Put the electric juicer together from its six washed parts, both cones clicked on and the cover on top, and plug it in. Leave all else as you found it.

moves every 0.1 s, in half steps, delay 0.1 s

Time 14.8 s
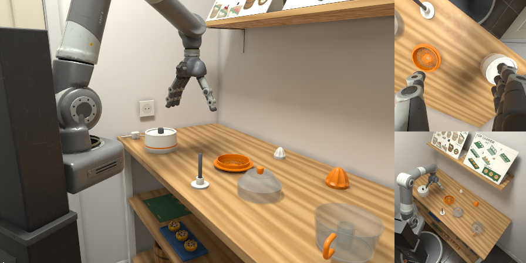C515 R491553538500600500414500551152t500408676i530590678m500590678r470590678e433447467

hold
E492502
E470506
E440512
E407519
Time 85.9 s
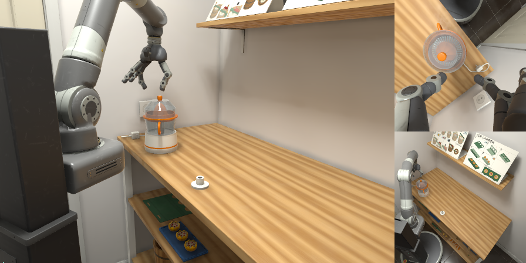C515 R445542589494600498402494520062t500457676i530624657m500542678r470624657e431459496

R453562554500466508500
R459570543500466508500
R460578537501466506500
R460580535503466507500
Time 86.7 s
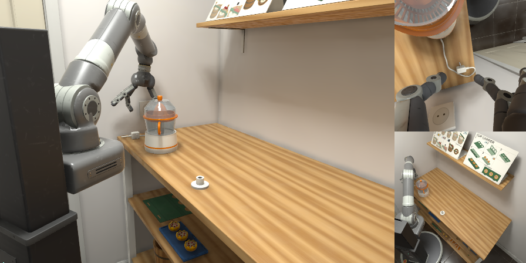C515 R427573607486599492406484471062t500457676i530624657m500542678r470624657e434478517

R467574530501468506500
R478560520501476504500
R490540510502484502500
R497518504
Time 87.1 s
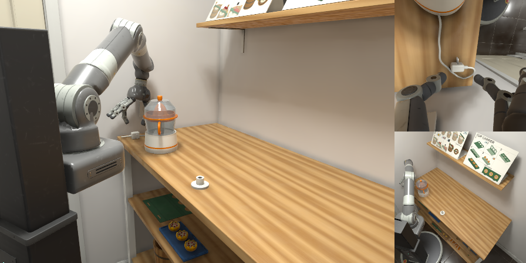C515 R419589613484598487416479450062t500457676i530624657m500542678r470624657e433492527

hold
hold
hold
R501514496t500504500m500496500
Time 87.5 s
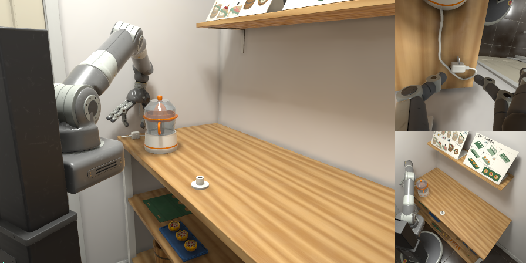C515 R419591614484598487418479447062t500457676i530624657m500542678r470624657e433493528

R499528496502500502500t500505500m500495500
R498536498m500495500
R500536498t500502500
R498530498t500506499i500497503m500491498r500497503
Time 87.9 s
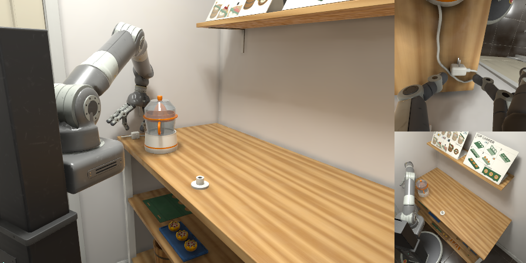C515 R419597613483598488418479447054t500460676i530624657m500537678r470624657e434496529

R500520500t500507500i500501500m500493500r500501500
Rt500512500m500488500
Rt500501500i500501499m500499500r500501499
Rt500507498i500498502m500490497r500498502
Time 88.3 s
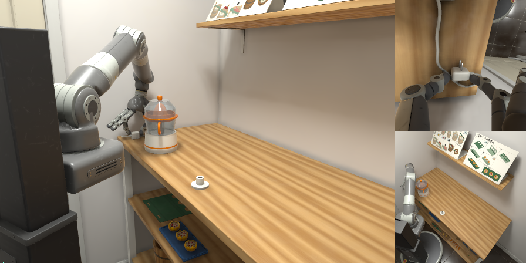C515 R419601613483598488418479447041t500467676i530624658m500530678r470624658e435497530

Rt500512496i500494505m500481494r500494505
Rt500514496i500491507m500479494r500491507
Ri500491507r500491507
Ri500492506m500483495r500492506
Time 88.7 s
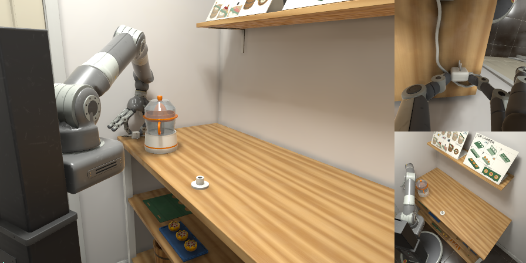C515 R419601613483598488418479447035t500468675i530617664m500526677r470617664e435497530

Ri500492505r500492505
Ri500492505r500492505
Ri500492505r500492505
Ri500492505r500492505
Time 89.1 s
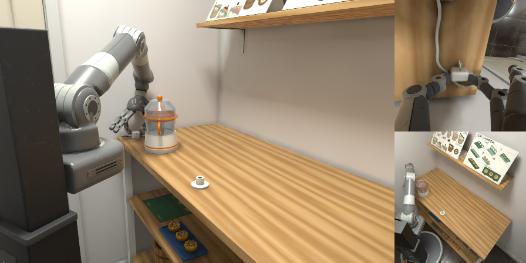C515 R419601613483598488418479447035t500468675i530607670m500526677r470607670e435497530

Ri500493504r500492504
R500502498498502500500
R503502495498512500500
R504500491500522500500i500498501r500496502
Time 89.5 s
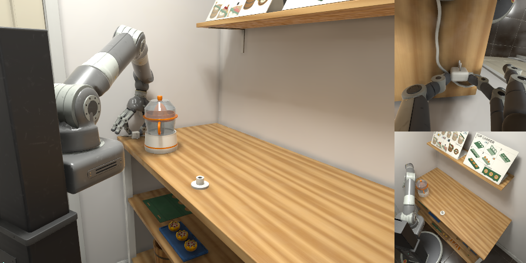C515 R419601613483598488418479447035t500468675i530600674m500526677r470599674e435497530

R507500487500530500500
R509502484498534500500
R510502482498536500500
R510502482498538500500i500499500r500499500
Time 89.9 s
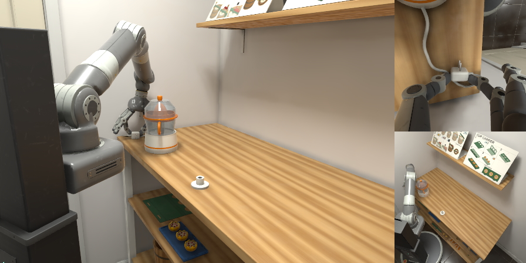C515 R419601611481598492408479468035t500468675i530599675m500526677r470595676e436491526

R510502482498538500500
R510502482500538500500i500499500
R510502482500538500500i500497501
R510502482498538500500
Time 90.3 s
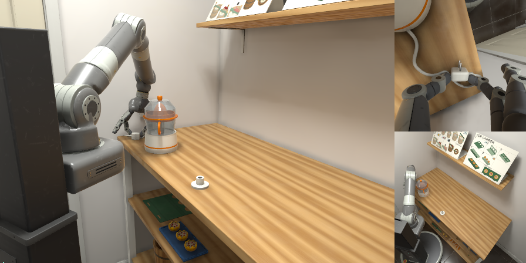C515 R421601607479598498402479495035t500468675i530597675m500527677r470594676e437485522

R510502482498538500500
R510502482498538500500e489476484
R510504482498538500500e489476485
R508506481500536500500t500512497e491478486
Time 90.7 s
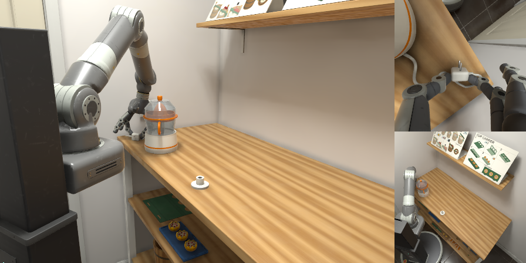C515 R422601604480598502404480519035t500469675i530595676m500527677r470594676e435481519

R507506483500530500500
R507506485498524500500
R506506491498514502500
R503506496500506502500
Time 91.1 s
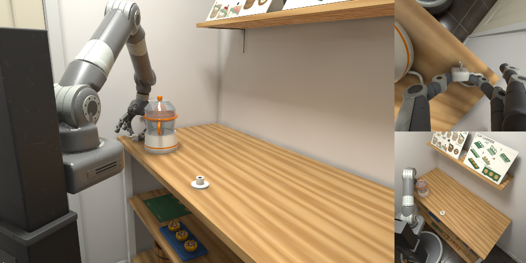C515 R423601601481598507411480541035t500471675i530595676m500529678r470594676e434476516

hold
hold
R499506496491500502500t500509498m500481495
R497506493484500507500t500507499m500484496
